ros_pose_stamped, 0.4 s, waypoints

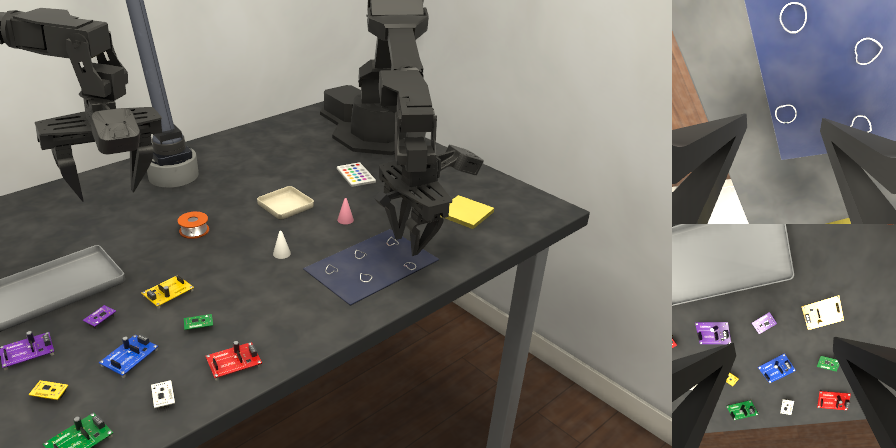R 353 -198 193, -3 -7 -100, 3 100 -7, 66. L 513 202 57, 1 0 -100, -99 13 -1, 50. Camera 1190 -355 625, -72 45 -53, 53 85 0
right_pose: {position: {x: 0.3533, y: -0.1984, z: 0.1927}, orientation: {x: -0.017, y: -0.999, z: 0.036, w: 0.013}}
right_gripper: {position: 0.0660}
left_pose: {position: {x: 0.5130, y: 0.2018, z: 0.0570}, orientation: {x: -0.659, y: 0.752, z: -0.005, w: 0.004}}
left_gripper: {position: 0.0500}

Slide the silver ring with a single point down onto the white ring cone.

right_pose: {position: {x: 0.3534, y: -0.1982, z: 0.1927}, orientation: {x: -0.016, y: -0.999, z: 0.036, w: 0.011}}
left_pose: {position: {x: 0.5145, y: 0.2009, z: 0.0565}, orientation: {x: -0.659, y: 0.752, z: -0.005, w: 0.004}}
left_gripper: {position: 0.0392}
